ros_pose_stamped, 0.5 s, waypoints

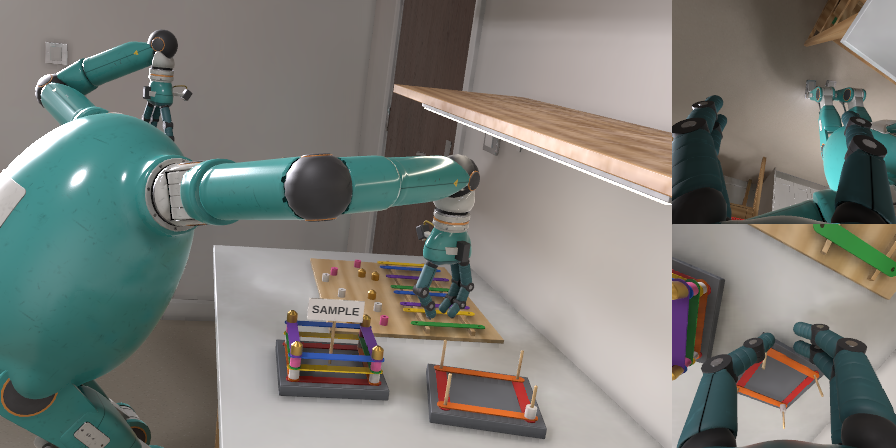R 427 -503 104, 5 2 -100, 100 -4 5, 20, tips 0 -19 145, 12 18 147, -12 18 146. L 264 390 236, 0 -1 -100, 0 -100 1, 126, tips 0 75 145, 12 -74 147, -12 -74 147. Base. Camera -433 -1338 537, 58 78 -25, 82 -57 11
right_pose: {position: {x: 0.4265, y: -0.5035, z: 0.1037}, orientation: {x: 0.721, y: 0.692, z: 0.027, w: 0.012}}
right_gripper: {position: 0.0200}
right_thumb: {thumb_x: 0.0000, thumb_y: -0.0189, thumb_z: 0.1454}
right_index: {index_x: 0.0115, index_y: 0.0184, index_z: 0.1468}
right_middle: {middle_x: -0.0115, middle_y: 0.0181, middle_z: 0.1464}
left_pose: {position: {x: 0.2644, y: 0.3898, z: 0.2358}, orientation: {x: 1.000, y: -0.001, z: -0.002, w: 0.005}}
left_gripper: {position: 0.1261}
left_thumb: {thumb_x: 0.0000, thumb_y: 0.0751, thumb_z: 0.1454}
left_index: {index_x: 0.0115, index_y: -0.0740, index_z: 0.1466}
left_middle: {middle_x: -0.0115, middle_y: -0.0740, middle_z: 0.1466}
base: {forward: 0.0000, left: 0.0000, turn_left: 0.000}

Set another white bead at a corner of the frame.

right_pose: {position: {x: 0.4459, y: -0.3158, z: 0.0829}, orientation: {x: 0.716, y: 0.698, z: 0.014, w: 0.005}}
right_gripper: {position: 0.0201}
right_thumb: {thumb_x: 0.0000, thumb_y: -0.0186, thumb_z: 0.1456}
right_index: {index_x: 0.0115, index_y: 0.0184, index_z: 0.1469}
right_middle: {middle_x: -0.0115, middle_y: 0.0185, middle_z: 0.1468}
left_pose: {position: {x: 0.2645, y: 0.3900, z: 0.2359}, orientation: {x: 1.000, y: -0.001, z: -0.001, w: 0.005}}
